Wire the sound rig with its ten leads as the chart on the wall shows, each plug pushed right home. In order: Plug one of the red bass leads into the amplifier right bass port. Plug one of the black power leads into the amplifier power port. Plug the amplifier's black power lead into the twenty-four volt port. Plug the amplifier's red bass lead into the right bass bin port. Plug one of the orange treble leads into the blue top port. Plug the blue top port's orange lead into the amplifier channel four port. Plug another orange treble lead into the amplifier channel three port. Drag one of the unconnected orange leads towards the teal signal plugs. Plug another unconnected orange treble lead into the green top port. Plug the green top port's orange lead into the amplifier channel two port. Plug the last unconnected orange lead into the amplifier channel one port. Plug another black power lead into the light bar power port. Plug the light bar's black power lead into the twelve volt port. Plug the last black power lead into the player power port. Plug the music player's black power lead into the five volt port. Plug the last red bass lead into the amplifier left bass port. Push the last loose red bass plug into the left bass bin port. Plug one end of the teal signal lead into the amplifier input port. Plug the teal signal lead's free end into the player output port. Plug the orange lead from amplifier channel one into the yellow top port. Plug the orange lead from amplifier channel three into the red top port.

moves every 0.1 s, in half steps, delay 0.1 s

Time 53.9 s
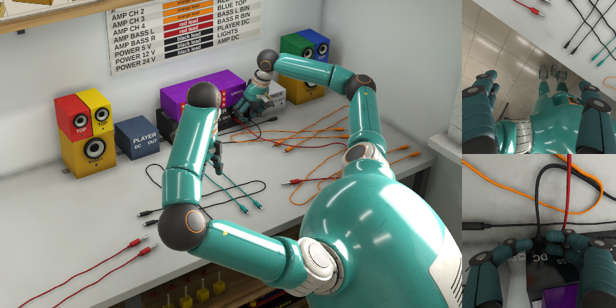C534 R519802750476597509421486440017t500482629i512517630m488517630e602754717 L488743578500600500543500590126t500575645i512426647m488426647e480718512

R503470495
R507462492
R507460492t500496500i500504500m500504500
R507470496498498502500t500487500i500512500m500512500
R508486500499496506500t500483504i500520507m500520507
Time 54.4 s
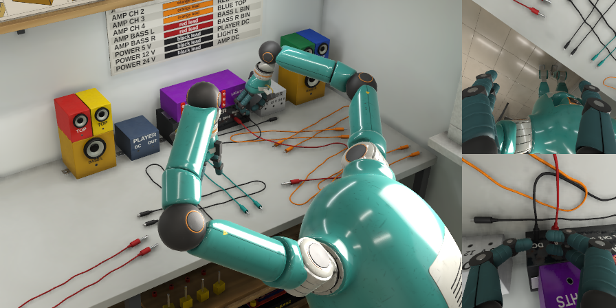C534 R520793749476597509421486440021t500481629i512519630m488519630e603752717 L488743578500600500543500590126t500575645i512426647m488426647e480718512

R509496502499496506500t500481512i500524516m500524516
R509496502497496507500t500482515
R507494503497496507500m500510508
R507494503498496509500i500503502
R509494502498496509500i500501501m500501501
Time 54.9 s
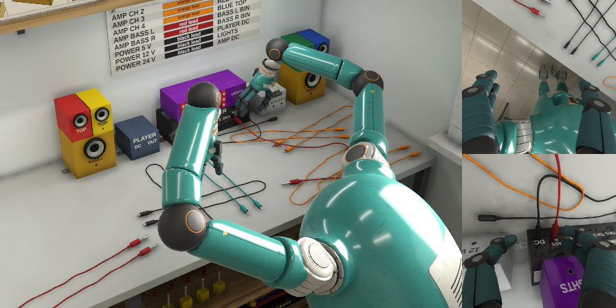C534 R522791749469595507425480437073t500455645i512545646m488545646e607750716 L488743578500600500543500590126t500575645i512426647m488426647e480718512

R509496502497496507500
R509496502497494507500t500500499
R511498504498494509500t500499500
R511500504498496509500
R511500504496496509500
